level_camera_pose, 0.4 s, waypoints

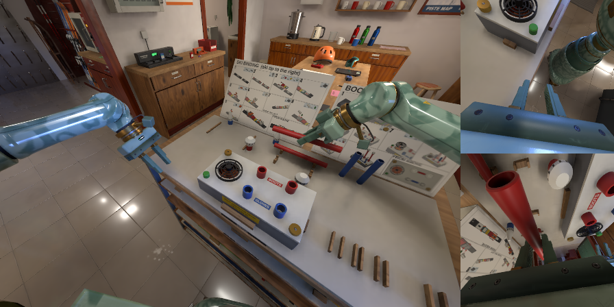R 245 324 406, -49 81 33, -56 1 -83, 19. L -225 382 339, 50 84 -21, -38 0 -93, 32. Base. Camera 493, 0 70 72, 100 0 0
R561581351451581533444501417019 L444595335550584479462500407032 B500500500

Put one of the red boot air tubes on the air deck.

R555571347468594514469503405000
